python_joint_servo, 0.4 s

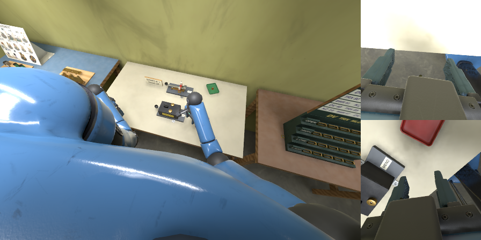R joints -40 20 90 0 -110 74, 439 90 137, 1 0 -100, -55 -83 0, 50. L joints 60 15 95 0 -110 -60, 299 596 123, 0 0 -100, 0 -100 0, 94. Torso joints 801. Base. Camera 85 23 855, 40 16 -90, 38 -93 0
right.servo_j([-0.705, 0.352, 1.564, -0.002, -1.912, 1.292])
right.gripper.move(0.050)
left.servo_j([1.047, 0.258, 1.658, 0.000, -1.915, -1.046])
left.gripper.move(0.094)
torso.move(0.801)
base.move(0.000, 0.000, 0.000)

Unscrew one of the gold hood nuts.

right.servo_j([-0.706, 0.356, 1.558, -0.002, -1.911, 1.292])
left.servo_j([1.046, 0.260, 1.651, 0.000, -1.913, -1.046])
base.move(0.036, -0.006, 0.152)
